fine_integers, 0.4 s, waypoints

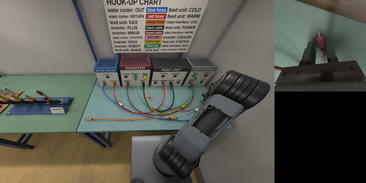R 412 -402 36, 18 -36 -92, -90 -44 0, 28. Base. Camera 17 164 628, 65 -2 -76, -3 -100 0
41151,-40155,3606,24470,-15228,5144,2766,0,0,0

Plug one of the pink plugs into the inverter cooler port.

41151,-40155,1806,24550,-15121,5166,2766,-3,0,0
